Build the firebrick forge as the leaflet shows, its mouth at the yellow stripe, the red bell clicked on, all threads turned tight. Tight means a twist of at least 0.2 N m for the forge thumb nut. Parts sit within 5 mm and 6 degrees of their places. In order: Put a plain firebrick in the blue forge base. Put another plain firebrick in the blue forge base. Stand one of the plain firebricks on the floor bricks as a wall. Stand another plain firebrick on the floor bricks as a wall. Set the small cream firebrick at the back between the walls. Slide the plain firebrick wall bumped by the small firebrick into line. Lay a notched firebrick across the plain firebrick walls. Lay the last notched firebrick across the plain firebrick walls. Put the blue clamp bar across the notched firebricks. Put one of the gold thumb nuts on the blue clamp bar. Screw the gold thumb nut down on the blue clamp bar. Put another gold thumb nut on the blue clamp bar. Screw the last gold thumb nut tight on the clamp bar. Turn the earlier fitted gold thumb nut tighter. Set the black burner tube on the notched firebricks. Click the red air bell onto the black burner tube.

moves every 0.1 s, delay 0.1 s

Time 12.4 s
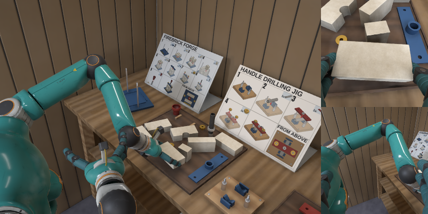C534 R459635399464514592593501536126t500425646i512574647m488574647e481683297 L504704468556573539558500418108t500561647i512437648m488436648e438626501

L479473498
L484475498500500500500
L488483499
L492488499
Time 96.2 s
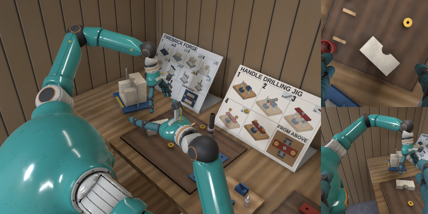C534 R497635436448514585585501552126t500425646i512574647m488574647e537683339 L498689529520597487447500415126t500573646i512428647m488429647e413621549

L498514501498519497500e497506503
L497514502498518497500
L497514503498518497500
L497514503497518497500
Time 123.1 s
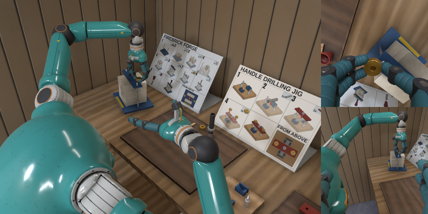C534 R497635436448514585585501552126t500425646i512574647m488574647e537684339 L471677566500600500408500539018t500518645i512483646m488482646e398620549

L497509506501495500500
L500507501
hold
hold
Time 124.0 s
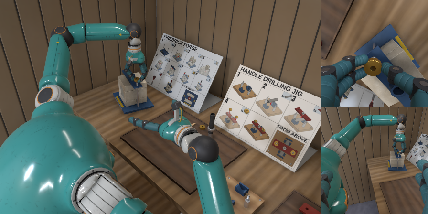C534 R497635436448514585585501552126t500425646i512574647m488574647e537684339 L470682569500600500405500531018t500518645i512483646m488482646e398622549

L500504500
L500505500
L500507500
L500508500
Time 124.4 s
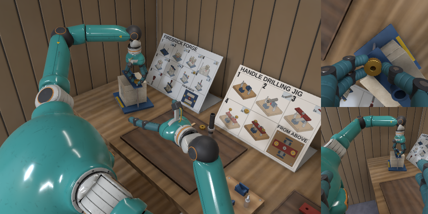C534 R497635436448514585585501552126t500425646i512574647m488574647e537684339 L470685569500600500405500531018t500518645i512483646m488482646e398622550

hold
hold
hold
L500500500500521501500
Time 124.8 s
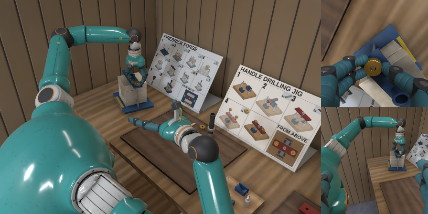C534 R497635436448514585585501552126t500425646i512574647m488574647e537684340 L470686569500600500405500531018t500518645i512483646m488482646e398623550

L501500500500543501500
L501500500500552500500
L501500500500552500500e500500500
L501500500500552500500
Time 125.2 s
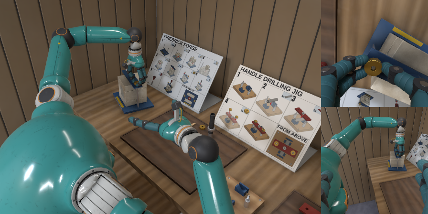C534 R497635436448514585585501552126t500425646i512574647m488574647e537684339 L470686569500600500439500579018t500518645i512483646m488483646e398624550

L501500500500552500500
L500500500501552500500
L501500499501552500500e501499500
L501500499500552500500
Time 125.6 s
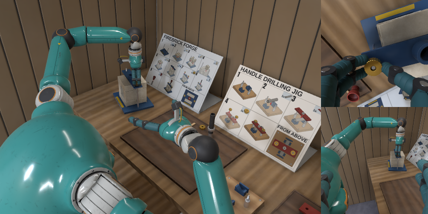C534 R497635436448514585585501552126t500425646i512574647m488574647e537684339 L470686569500600500513500599018t500518645i512483646m488483646e398624550

L501500499500552500500
L500500499501552500500
L500500499501552500500
L500500499500552501500e501500500
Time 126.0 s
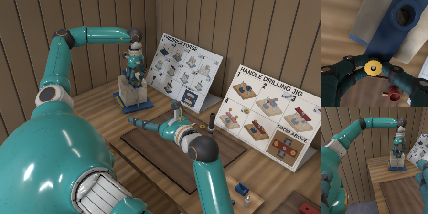C534 R497635436448514585585501552126t500425646i512574647m488574647e536684339 L470686569500600500579500562018t500518645i512483646m488483646e398625551

L500500499500552501500
L500500499501553500500
L500500499501552500500
L500500499500552500500e501500500
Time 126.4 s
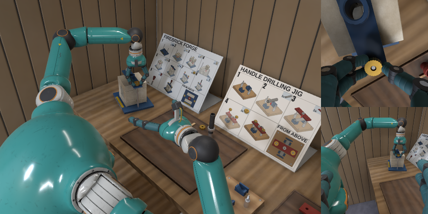C534 R497635436448514585585501552126t500425646i512574647m488574647e536684339 L471686569500600500599500488018t500518645i512483646m488483646e398626551

L500500499500552500500
L499500499500552500500
L499500499500552500500
L499500499501552500500e499500500
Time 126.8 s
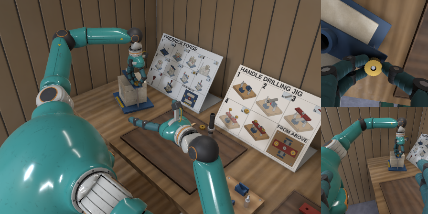C534 R497635436448514585585501552126t500425646i512574647m488574647e537683339 L470686569500600500562500422018t500518645i512483646m488483646e398626551

L499500499501552500500
L499500500500553500500
L499500500500552500500
L499500500500552500500e499500500
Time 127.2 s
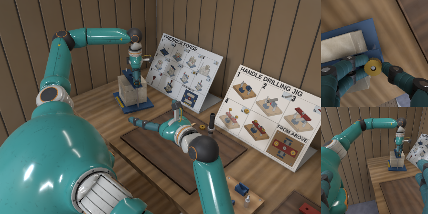C534 R497635436448514585585501552126t500425646i512574647m488574647e537684339 L470686569500600500489500401018t500518645i512483646m488483646e398627551

L499500500501552500500
L499500500501552500500
L499500500500548500500
L500500500500530501500
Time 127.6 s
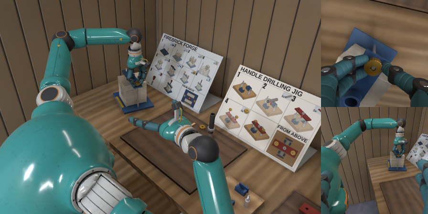C534 R497635436448514585585501552126t500425646i512574647m488574647e536684339 L470686569500600500423500436018t500518645i512483646m488483646e397628551

L500500500500511500500
hold
L500500500500500500500
Lt500489496i500508498m500509497
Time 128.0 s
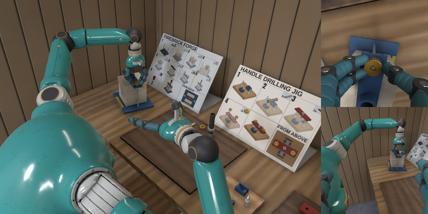C534 R497635436448514585585501552126t500425646i512574647m488574647e536684339 L470686569500600500413500451018t500518645i512483646m488483646e397628552

Lt500496499i500503499m500503499
Lt500501500i500499500m500499500
Lt500502500i500498500m500498500
Lt500503500i500497500m500497500
Lt500504500i500496500m500496500
Lt500505500i500495500m500496500
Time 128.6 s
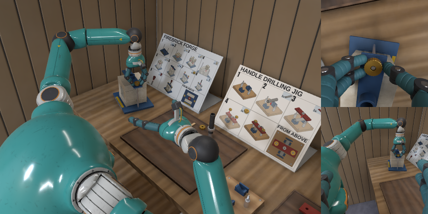C534 R497635436448514585585501552126t500425646i512574647m488574647e537684339 L470686569500600500413500451025t500521645i512479646m488479646e397628552

Li500497500
Li500498500m500498500
hold
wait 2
L500500500500496500500
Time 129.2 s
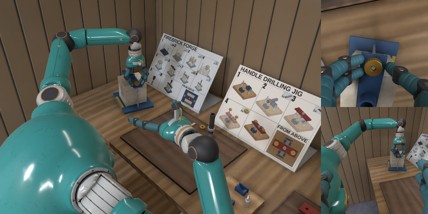C534 R497635436448514585585501552126t500425646i512574647m488574647e537684339 L470686569500600500413500451032t500525645i512476646m488476647e397628552

L500500500500478500500e500497499
L500500500500458500500
L501500499500449500500
L500500499499448500500
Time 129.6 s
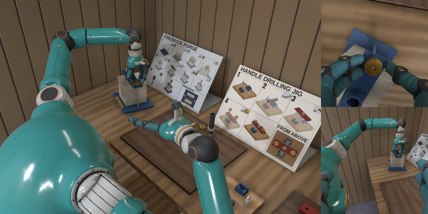C534 R497635436448514585585501552126t500425646i512574647m488574647e536684339 L470686569500600500449500414032t500525645i512476646m488476647e398627551

L500500500499447500500e501497499
L501500500500446500500
L501500500500447500500
L501500500500448500500
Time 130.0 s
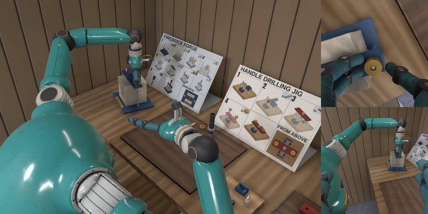C534 R497635436448514585585501552126t500425646i512574647m488574647e537684339 L470686568500600500525500403032t500525645i512476646m488476647e398626551

L501500500500447500500e501497499
L501500500500446500500
L501499501500446499500
L500500501500447499500
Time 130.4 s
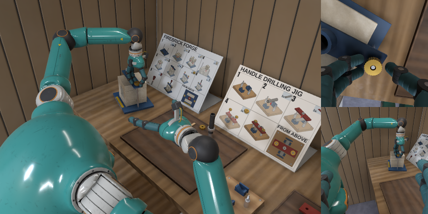C534 R497635436448514585585501552126t500425646i512574647m488574647e537684339 L471686569500600500587500451032t500525645i512476646m488476647e398626551

L500500501500447500500e501497499
L500500501499447500500
L500500501500447500500
L499501501500447500500
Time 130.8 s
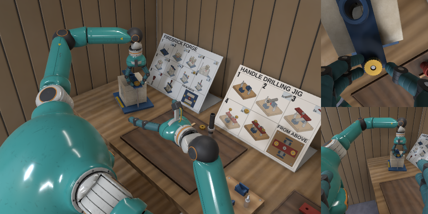C534 R497635436448514585585501552126t500425646i512574647m488574647e537684339 L471686569500600500596500527032t500525645i512476646m488476647e398625551

L500500500500447500500e501497499
L500500500499447500500
L500500500499447500500
L499500501500447500500e499498499
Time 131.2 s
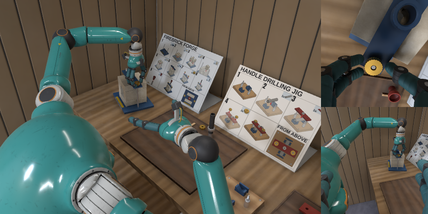C534 R497635436448514585585501552126t500425646i512574647m488574647e537684339 L470687569500600500548500588032t500525645i512476646m488476647e399625551

L499500501500448500500
L499500499500447499500
L499500499500447500500e499497499
L499500500499447500500
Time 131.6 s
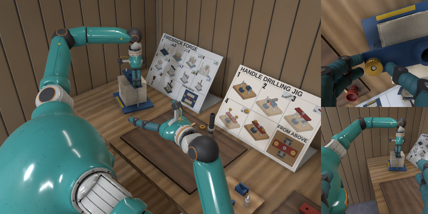C534 R497635436448514585585501552126t500425646i512574647m488574647e537683339 L470687569500600500471500596032t500525645i512476646m488476647e398624550

L500500500499447500500
L500500500500447500500t500496500i500503500m500504500
L500499500500447500500t500492500i500507500m500507500e500496498
L500500499500451499500t500496499i500503499m500503499
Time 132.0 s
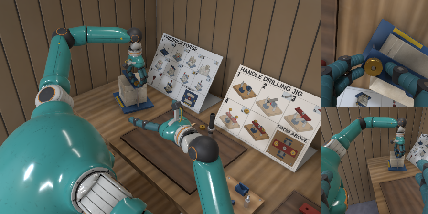C534 R497635436448514584585501552126t500425646i512574647m488574647e537684339 L470686569499600500411500546026t500522645i512478646m488478647e398623550

L500500499500469499500t500498500i500502500m500502500
L499500500500488500500t500501500i500504500m500505500
L500500500i500503501m500504501
L500500500500504500500i500504500m500501500
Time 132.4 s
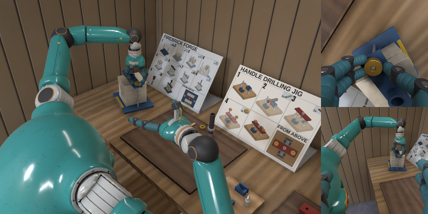C534 R497635436448514585585501552126t500425646i512574647m488574647e537683339 L470686569500600500402500520022t500521645i512481647m488482647e398623550

L500500500500523500500t500494499i500503499m500503499
L499500501500542500500t500488496i500507497m500507497
L500500501500551501500t500485495i500509496m500511496e501500500
L500500500501554501500
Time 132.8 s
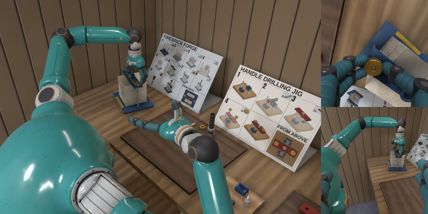C534 R497635436448514585585501552126t500425646i512574647m488574647e537684339 L470686569500600500425500566019t500518645i512483646m488482646e398623550

L501500500501554500500i500510496m500512495
L501500500500554500500t500486494
L501500500500553500500i500510496e501500500
L501500500500553500500
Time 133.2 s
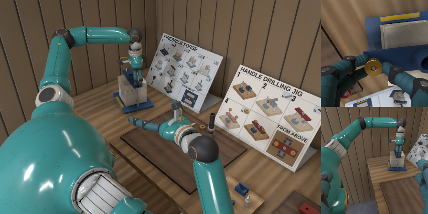C534 R497635436448514585585501552126t500425646i512574647m488574647e537684340 L470687569500600500495500600018t500518645i512483646m488483646e398624550

L501499500501554500500
L500499500501554500500
L500500499500554500500e501499500
L501500499500553501500
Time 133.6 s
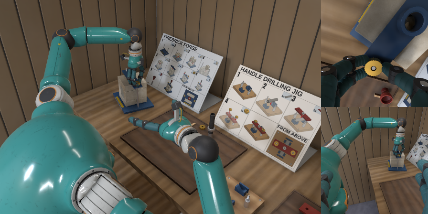C534 R497635436448514585585501552126t500425646i512574647m488574647e537683339 L470687569500600500568500573018t500519645i512483645m488483646e398624550

L501499499501553500500
L500499499501553500500
L500499499500554500500
L500499499500554500500
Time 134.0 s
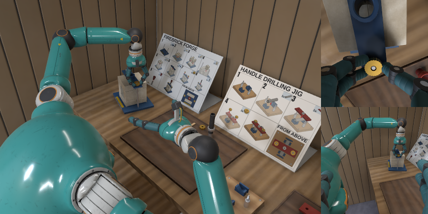C534 R497635436448514585585501552126t500425646i512574647m488574647e537684339 L471687569500600500600500502018t500518645i512483645m488483646e398626551

L500499499500553500500e500500500
L500499499501553500500
L500499499501554500500
L499499499500554500500e499500500
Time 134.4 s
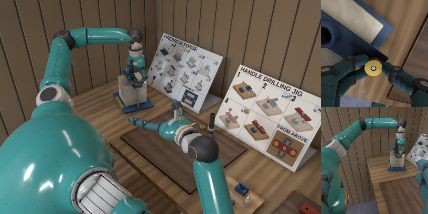C534 R497635436448514585585501552126t500425646i512574647m488574647e537684339 L470687569500600500571500430018t500518645i512483645m488483646e398626551

L499499499500553500500
L499499499500553500500
L499499499501553500500
L499499500501554500500
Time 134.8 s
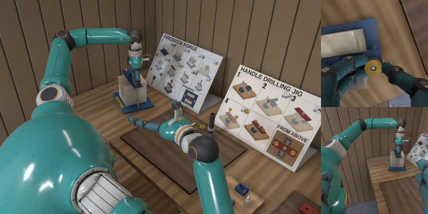C534 R497635436448514585585501552126t500425646i512574647m488574647e536684339 L470687569500600500499500400018t500518645i512483645m488483646e398627551

L499499500500553500500e499498499
L499499500500553501500
L499499500500553500500
L499499500500550500500
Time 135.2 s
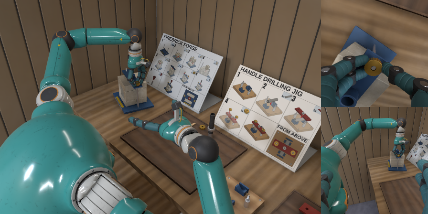C534 R497635436448514585585501552126t500425646i512574647m488574647e537684339 L470687569500600500428500431018t500518645i512483645m488483646e398627551

L499499500500532500500
hold
hold
hold
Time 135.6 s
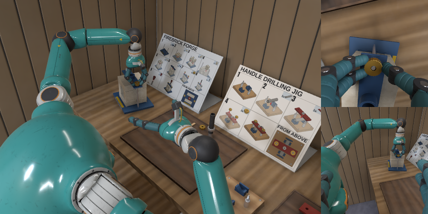C534 R497635436448514585585501552126t500425646i512574647m488574647e537684339 L470687569500600500411500454018t500518645i512483646m488482646e397628551

Lt500493497i500505498m500506498
Lt500501500i500501500m500501500
Lt500502500i500499500m500499500
L500499500t500503500i500498500m500498500
Lt500503500i500497500m500496500
Lt500503500i500497500
hold
Lt500502500i500498500m500498500
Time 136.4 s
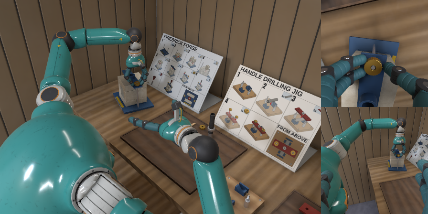C534 R497635436448514585585501552126t500425646i512574647m488574647e537684339 L470686569500600500411500453027t500523645i512478646m488478646e397628551

Li500498500m500498500
Lt500502500
L500500500500488500500i500498500
L500500499500467500500
L500500499500452500500e500497499
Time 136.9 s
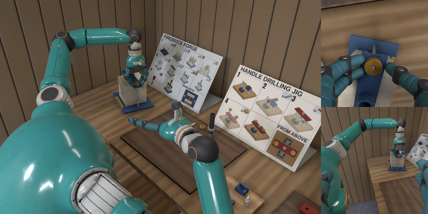C534 R497635436448514585585501552126t500425646i512574647m488574647e537684339 L470686569500600500424500435032t500525645i512476646m488476646e397628551

L501500500500447500500
L501500500500447500500t500500501
L501500500500447500500
L501500500500447500500e501497499
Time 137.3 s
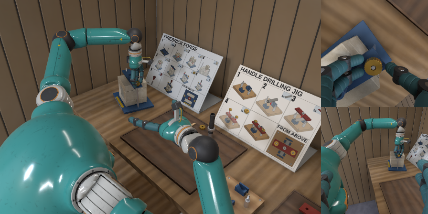C534 R497635436448514585585501552126t500425646i512574647m488574647e536684339 L470686569500600500493500400032t500525645i512476646m488476646e398627551

L500500500499447500500
L500499500500447499500
L501500500500446500500
L501500500500446500500e501497499
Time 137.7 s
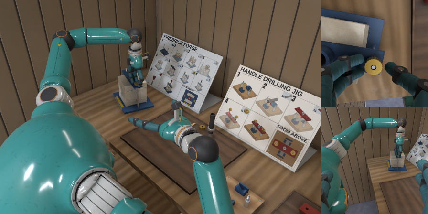C534 R497635436448514585585501552126t500425646i512574647m488574647e536684339 L470686569500600500567500426032t500525646i512476646m488476646e398626551

L501500501500447500500
L500500501500447499500
L500501501499447499500
L500500501499447500500e501497499
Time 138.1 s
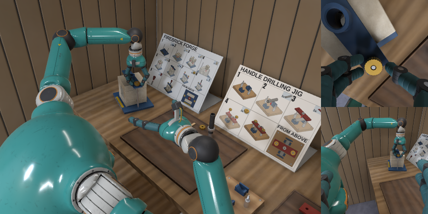C534 R497635436448514585585501552126t500425646i512574647m488574647e536684339 L470686569500600500600500496032t500525646i512476646m488476646e398626551

L500500501500446500500
L500499500500446500500
L499500500499447500500
L499500501499447500500e500495498
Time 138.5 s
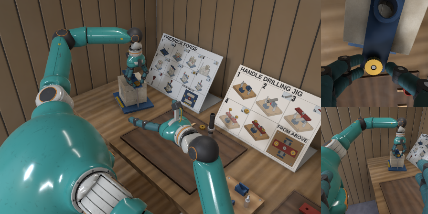C534 R497635436448514585585501552126t500425646i512574647m488574647e536684339 L470686569500600500572500569032t500525646i512476646m488476646e398625551

L499500501500447500500
L500499500500447500500
L500500500500446500500
L500500500499446500500
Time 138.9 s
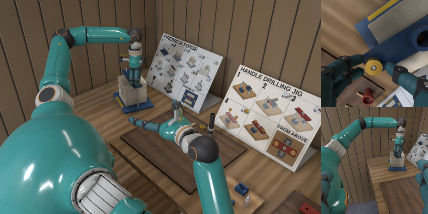C534 R497635436448514585585501552126t500425646i512574647m488574647e537684339 L470686569500600500501500600032t500525646i512476646m488476646e398624550

L499500500499447500500
L499500500500447500500e499496498
L499501499500446500500
L500500499500447499500t500494500i500507501m500508500
